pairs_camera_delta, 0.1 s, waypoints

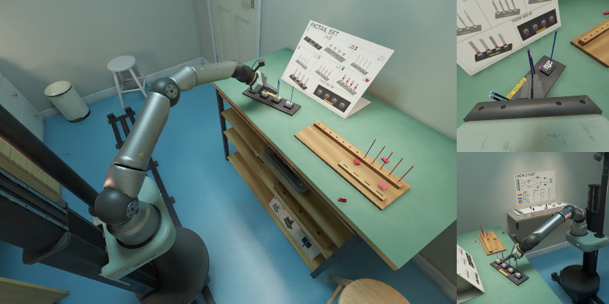R 220 -289 1026, 86 33 39, 0 77 -63, 2. Base. Camera 697, -8 -63 -77

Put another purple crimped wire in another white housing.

position x=+0 y=+3 z=+4 grip=-2 | base forward=+0 left=-1 turn_left=+0.0
